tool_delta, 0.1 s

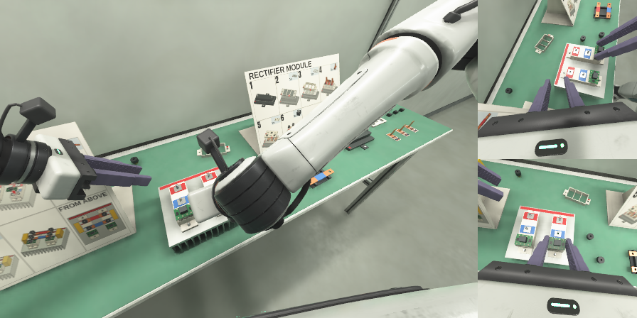R -52 366 228, -25 82 52, 90 0 44, 43. L -237 325 248, 41 79 46, 75 0 -66, 35. Base. Camera 474, 0 73 68, 100 0 0

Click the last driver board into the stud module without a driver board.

R498500503500500500489 L500500500 B500500500
